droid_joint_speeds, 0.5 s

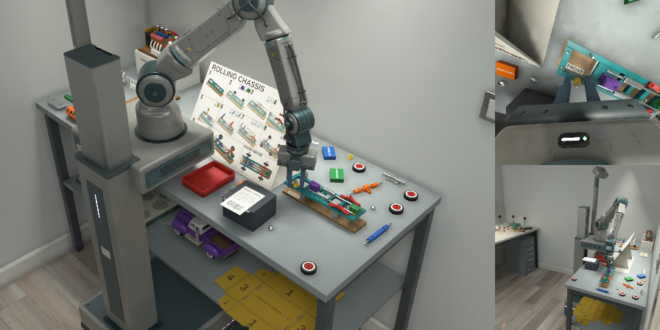R joints 44 44 -27 118 42 28 49, 240 -404 62, 0 0 -100, 47 -88 0, 26. Torso joints 580. Base. Camera -931 -1278 1134, 61 56 -57, 68 -74 0

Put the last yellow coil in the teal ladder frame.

[-0.09, -0.11, -0.06, -0.12, -0.09, 0.31, 0.12, 0.62, 0.000, 0.000, 0.000, 0.000]
